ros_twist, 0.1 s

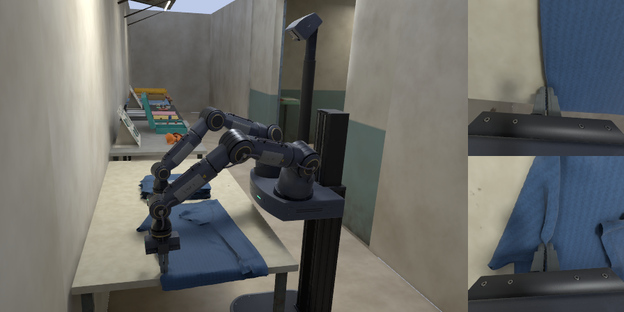R 584 -21 18, -1 0 -100, -96 -28 1, 3. L 594 348 15, -5 0 -100, -100 -6 5, 2. Base. Camera 650 1474 706, -24 -94 -26, -97 23 4

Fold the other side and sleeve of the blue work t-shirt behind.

right_twist: {linear: {x: -0.001, y: -0.008, z: 0.045}, angular: {x: 0.02, y: -0.03, z: 0.04}}
right_gripper: {position: 0.000}
left_twist: {linear: {x: -0.004, y: -0.002, z: 0.026}, angular: {x: -0.02, y: -0.05, z: 0.01}}
left_gripper: {position: 0.000}
cmd_vel: {linear: {x: 0.000, y: 0.000}, angular: {z: 0.00}}
